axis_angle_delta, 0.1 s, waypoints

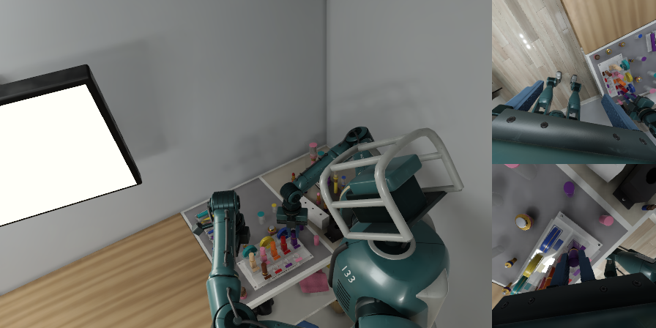R 305 -380 100, 1 1 -100, -100 1 -1, 18. L 414 -38 386, 0 0 -100, 0 -100 0, 110. Base. Camera 156 614 1253, 22 -75 -62, -98 -18 -13

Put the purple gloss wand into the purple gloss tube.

right position: 0.1 0.0 -0.3; rotation: 0.00 -0.01 -1.00 17.2; gripper: 1.4
left position: 0.0 0.0 0.0
base: 0.0 0.0 0.0
